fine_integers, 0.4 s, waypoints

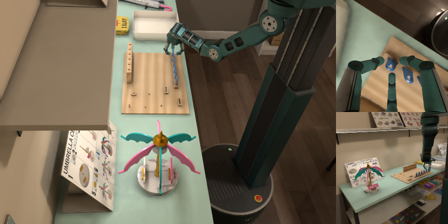R 265 -543 58, -6 -20 -98, 25 94 -21, 42, tips 0 -29 153, 25 14 152, -25 15 152. Base. Camera 881 903 1183, -27 -64 -72, -94 32 7
26495,-54285,5782,-4056,-30615,3238,4150,0,-2909,15254,2486,1435,15228,-2543,1468,15224,0,0,0

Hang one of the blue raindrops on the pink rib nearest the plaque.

26501,-54301,4378,-4064,-30631,3262,4190,0,-2934,15227,2510,1461,15238,-2567,1493,15234,-2,2,1
